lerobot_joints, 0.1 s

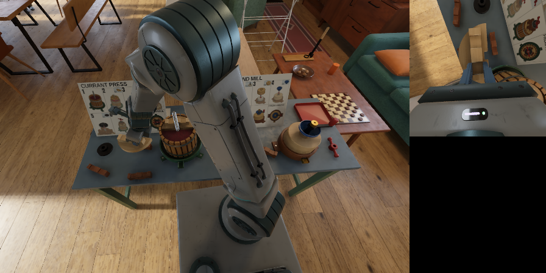R joints -45 23 -3 121 36 20 118, 397 362 236, 12 36 -93, 95 -31 0, 24. Torso joints 540. Base. Head -8 57. Camera -7 140 819, 54 -8 -84, -15 -99 0
{"j1.pos": -44.5, "j2.pos": 23.2, "j3.pos": -2.7, "j4.pos": 120.9, "j5.pos": 36.3, "j6.pos": 20.2, "j7.pos": 117.8, "grip.pos": 22, "t1.pos": 540.3, "forward.pos": 0.0, "left.pos": 0.0, "turn_left.pos": 0.0, "pan.pos": -8.4, "tilt.pos": 56.7}

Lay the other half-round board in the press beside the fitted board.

{"j1.pos": -43.5, "j2.pos": 16.7, "j3.pos": -5.7, "j4.pos": 124.7, "j5.pos": 33.2, "j6.pos": 24.5, "j7.pos": 117.2, "grip.pos": 12, "t1.pos": 540.3, "forward.pos": 0.1, "left.pos": 0.0, "turn_left.pos": 0.0, "pan.pos": -8.4, "tilt.pos": 56.7}
